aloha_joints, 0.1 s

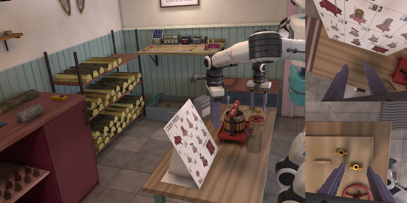R joints 78 81 -126 120 -121 51 -26, 264 -383 690, 0 -1 -100, -97 23 0, 57. L joints 113 49 -124 110 -81 70 -104, 430 241 886, 0 0 -100, 34 -94 0, 41. Torso joints 347. Base. Camera 266 1380 1445, 33 -87 -36, -94 -32 -9
[1.964, 0.853, -2.156, 1.928, -1.419, 1.222, -1.821, 0.32, 1.356, 1.421, -2.204, 2.094, -2.117, 0.892, -0.458, 0.45, 0.347, 0.000, 0.000, 0.000]

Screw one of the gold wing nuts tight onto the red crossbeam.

[1.964, 0.853, -2.156, 1.928, -1.419, 1.222, -1.821, 0.32, 1.334, 1.400, -2.209, 2.072, -2.132, 0.866, -0.441, 0.45, 0.347, 0.000, 0.000, 0.000]
